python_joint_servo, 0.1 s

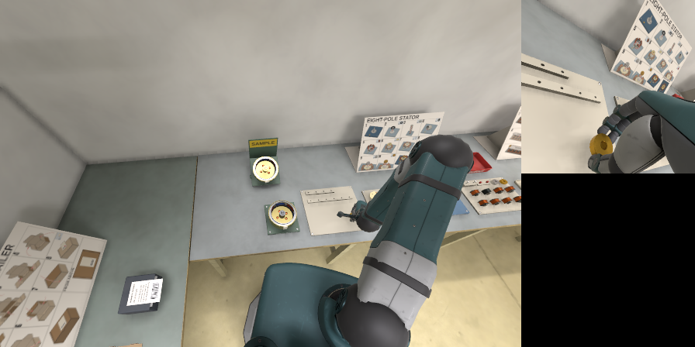R joints 18 62 121 -43 0, 493 -127 864, 3 -1 -100, 95 -31 3, 25, tips 15 25 125, 24 65 125, 6 65 125. Torso joints 817. Base. Head 14 55. Camera 9 190 1758, 56 14 -82, 24 -97 0
arm.servo_j([0.317, 1.091, 2.120, -0.747, 0.000])
arm.gripper.move(0.025)
arm.move_thumb(0.015, 0.025, 0.125)
arm.move_index(0.024, 0.065, 0.125)
arm.move_middle(0.006, 0.065, 0.125)
torso.move(0.817)
base.move(0.000, 0.000, 0.000)
head.move(0.244, 0.959)

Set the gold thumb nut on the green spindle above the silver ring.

arm.servo_j([0.214, 1.039, 2.212, -0.787, 0.000])
arm.gripper.move(0.010)
arm.move_thumb(0.016, 0.037, 0.122)
arm.move_index(0.023, 0.060, 0.123)
arm.move_middle(0.006, 0.060, 0.123)
